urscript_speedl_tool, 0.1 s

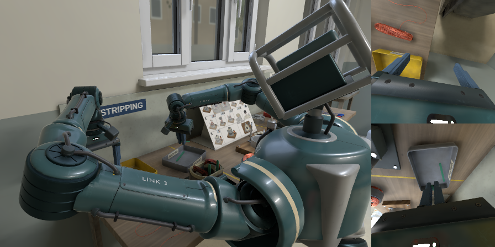R -16 398 917, 11 92 38, -92 -4 38, 7. L -248 332 554, 0 100 0, -73 0 -69, 110. Base. Camera 521, 0 32 95, 100 0 0

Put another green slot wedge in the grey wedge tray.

speedl(in_tool([0.053, 0.038, 0.194, 0.03, -0.47, -0.18]), a=5) # right
rq_move(255) # right
speedl(in_tool([0.000, 0.000, 0.000, 0.00, 0.00, 0.00]), a=5) # left
rq_move(0) # left
set_base([0.000, 0.000, 0.00])
